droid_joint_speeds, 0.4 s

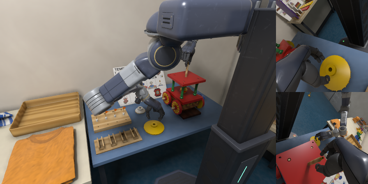R joints 51 91 -89 87 129 -87 -84, 413 -168 302, -2 2 -100, -50 87 3, 15, tips 15 26 124, 15 68 125, 6 44 74, -10 40 66, -22 39 59. L joints 66 50 -116 96 84 -68 -87, 287 123 40, 0 1 -100, 49 87 0, 48, tips 15 -15 124, 24 -78 125, 6 -78 126, -10 -40 66, -22 -39 60. Torso joints 659. Base. Camera -343 458 625, 82 -30 -49, -35 -94 -2

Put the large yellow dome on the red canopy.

[0.20, 0.21, 0.19, 0.07, 0.21, -0.21, 0.03, 0.85, 0.000, 0.000, 0.000, 0.000, 0.000, 0.000, 0.000, 0.000, 0.000, 0.000, 0.000, 0.000, 0.000, 0.000, 0.000, 0.00, 0.01, 0.00, 0.01, 0.00, 0.00, 0.01, 0.50, 0.000, 0.000, 0.000, 0.000, 0.000, 0.000, 0.000, 0.000, 0.000, 0.000, 0.000, 0.000, 0.000, 0.000, 0.000, -0.004, 0.000, 0.000, 0.000]
